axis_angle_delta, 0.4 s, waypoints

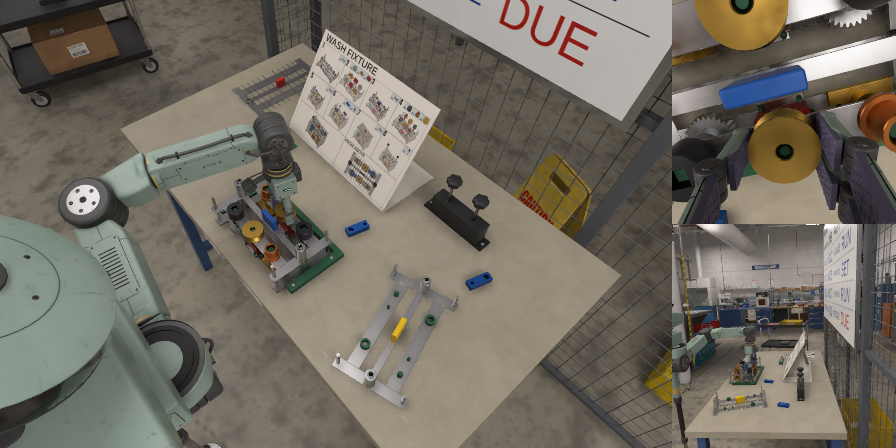R 616 258 76, 0 0 -100, 25 97 0, 47. Base. Camera 281 -343 958, 37 45 -81, 77 -64 0

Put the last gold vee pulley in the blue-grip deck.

position: 0.0 0.0 -0.2; rotation: -0.58 -0.81 -0.08 0.1; gripper: 6.0
base: 0.0 0.0 0.0
